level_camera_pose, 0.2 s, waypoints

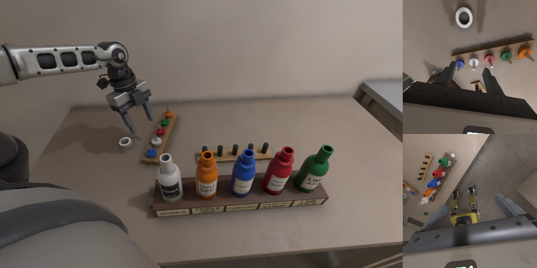R 324 0 93, 0 100 0, 81 0 -59, 110. L -187 408 457, 17 98 -13, 58 0 81, 62. Base. Head 36 45. Camera 1303, 0 71 71, 100 0 0
R581500273500600500581500441110 L453602364517598487558500581062 B500500500 E500500

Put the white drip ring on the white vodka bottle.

L432618368513598484577500564062 E499500
